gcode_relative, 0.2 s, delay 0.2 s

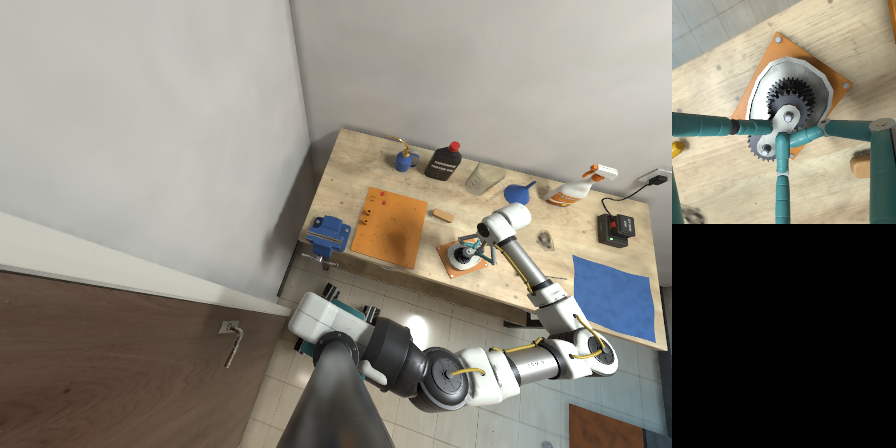R 523 -331 79, -5 -7 -100, 68 73 -8, 8, tips 0 -20 166, 0 10 165, -1 -1 161. Base. Camera 25 16 1096, 32 17 -93, 46 -89 -1

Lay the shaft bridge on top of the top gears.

G91 G1 X1.6 Y9.9 Z16.4 A0.0 B0.1 C-0.5 S39.5
M100 (thumb) 0.0 -6.6 2.0
M100 (index) 11.1 3.8 2.3
M100 (middle) -8.7 4.7 1.7
